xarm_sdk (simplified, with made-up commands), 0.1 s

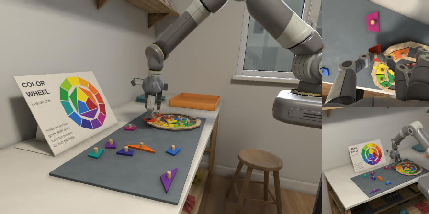R 661 164 88, 10 0 -100, 49 -87 5, 8, tips 0 -16 176, 30 110 168, 0 16 178, -30 111 167. Camera 121 934 341, 52 -82 -23, -84 -54 4
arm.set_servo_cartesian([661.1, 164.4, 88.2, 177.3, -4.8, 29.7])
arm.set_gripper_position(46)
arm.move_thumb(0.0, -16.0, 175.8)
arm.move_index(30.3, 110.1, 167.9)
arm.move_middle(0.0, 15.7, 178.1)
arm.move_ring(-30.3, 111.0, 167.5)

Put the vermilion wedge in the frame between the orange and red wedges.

arm.set_servo_cartesian([679.5, 127.4, 88.6, 177.3, -4.8, 46.5])
arm.set_gripper_position(0)
arm.move_thumb(0.0, -11.7, 174.6)
arm.move_index(30.3, 106.9, 170.0)
arm.move_middle(0.0, 9.1, 175.7)
arm.move_ring(-30.3, 105.9, 170.0)
